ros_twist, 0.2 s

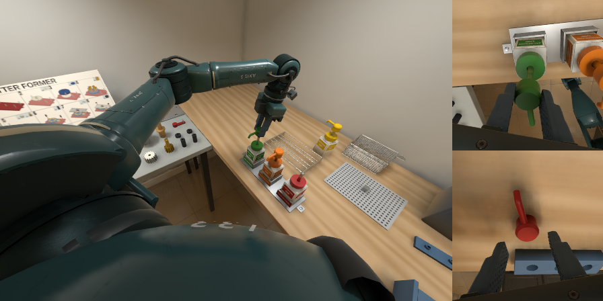R 214 -643 49, -35 3 -94, -8 -100 -1, 50. L 525 181 183, -14 12 -98, -67 -74 1, 30. Base. Camera 96 44 534, 57 38 -73, 55 -83 0

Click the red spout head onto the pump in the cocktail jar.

right_twist: {linear: {x: 0.003, y: -0.002, z: -0.003}, angular: {x: 0.02, y: 0.01, z: 0.03}}
right_gripper: {position: 0.050}
left_twist: {linear: {x: 0.000, y: 0.000, z: 0.000}, angular: {x: 0.00, y: 0.00, z: 0.00}}
left_gripper: {position: 0.022}
cmd_vel: {linear: {x: 0.000, y: 0.000}, angular: {z: 0.00}}
